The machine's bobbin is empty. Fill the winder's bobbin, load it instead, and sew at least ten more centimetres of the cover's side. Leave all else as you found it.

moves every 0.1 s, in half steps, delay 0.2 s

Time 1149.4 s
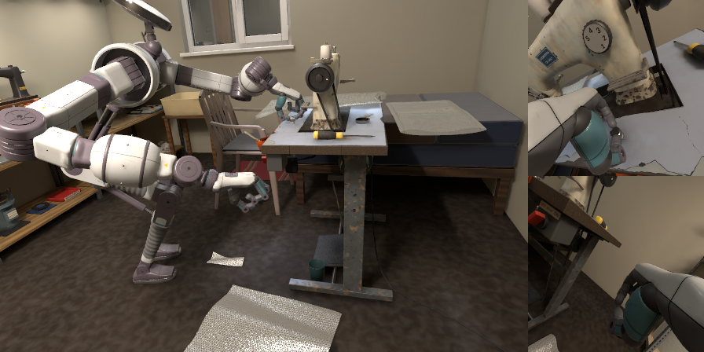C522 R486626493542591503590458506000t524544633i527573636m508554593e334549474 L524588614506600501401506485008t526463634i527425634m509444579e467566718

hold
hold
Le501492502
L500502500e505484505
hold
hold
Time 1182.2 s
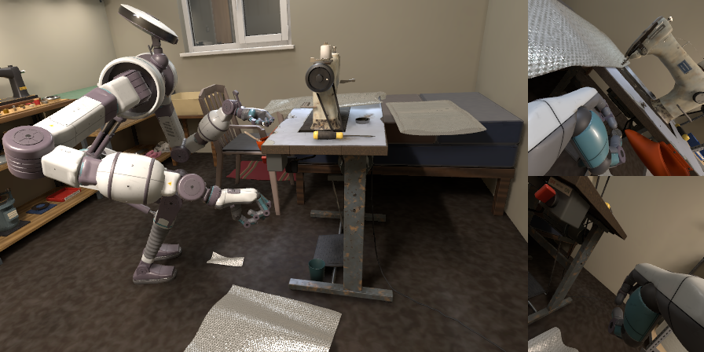C522 R486643493541591502591459506000t524544633i527573636m508554593e334565476 L492604662523526406406482472007t525463634i527426636m509444579e366654738

R500544500e501542504 L500544500e505550503
R500544500e501540504 L500544500e505548503
R500542500e501540504 L500542500e503548503
R500540500e501538504 L500540500e505548503
R500542500e501540504 L500542500e503548503
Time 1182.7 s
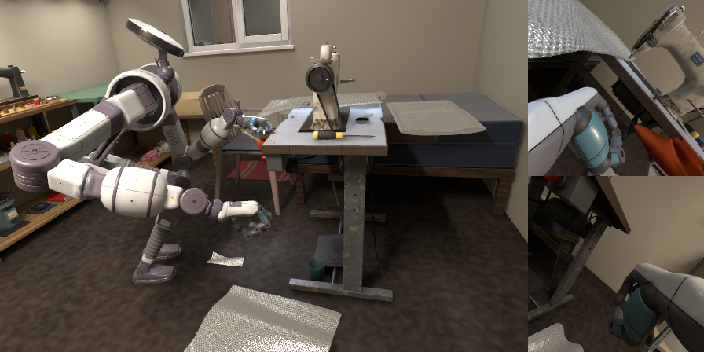C522 R486654493541591502591459506000t524544633i527573636m508554593e334575477 L492615662523526406406481472007t525463634i527426636m509444579e367666738

R502540500e501540504 L502540500e503546503
R502538500e501538504 L500538500e503544503
R500536500e501536504 L500536500500500498500e503542503
R500540500e501536504 L500538500e501542502
R500540500e501538504 L500538500e500540502
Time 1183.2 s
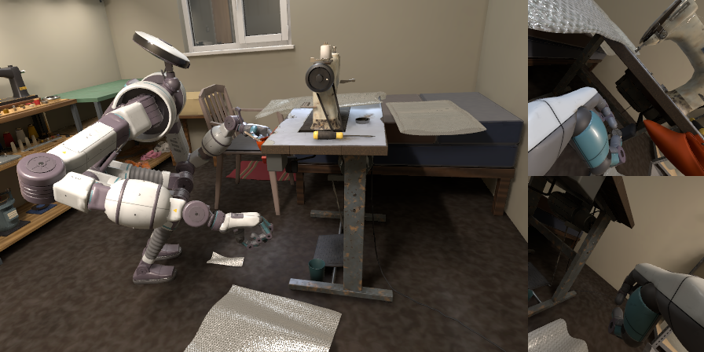C522 R486664493541591503591459506000t524544633i527573636m508554593e334585478 L492625662523526406406482472007t525463634i527426636m509444579e368677739

R502538500500500498500e501536504 L500538500e498538501
R500536500e499536504 L500538500e495534503
R500536500e501532504 L498536500e495532503
R498530500e500528502 L498530500e499530504
R498522500 L498520500e500520502
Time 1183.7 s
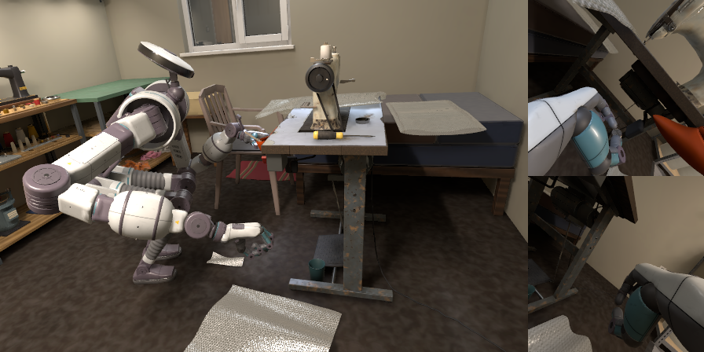C522 R487673493542591503590458506000t524544633i527573636m508554593e335594479 L492634662523526406406482472007t525463634i527426636m509444579e368686739

Le498510501
hold
hold
Lt501495497i500504498
hold
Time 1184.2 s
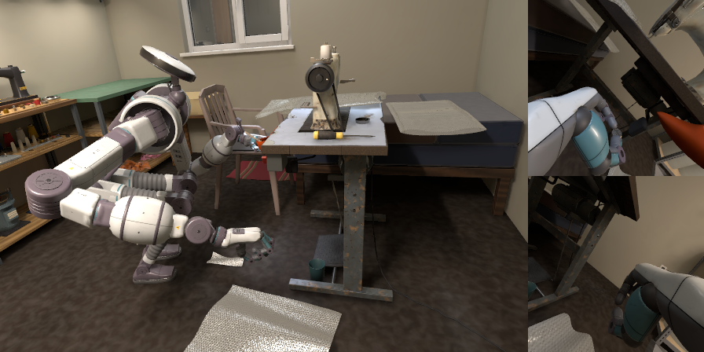C522 R486676493542591503590458506000t524544633i527573636m508554593e334596480 L492637662523526406406482472007t525463634i527426636m509444579e368689739

L502502500
L516508500497502495500
L539518499493506488500
L570528498488510481500t501496498m500500501
L595534500485514476500
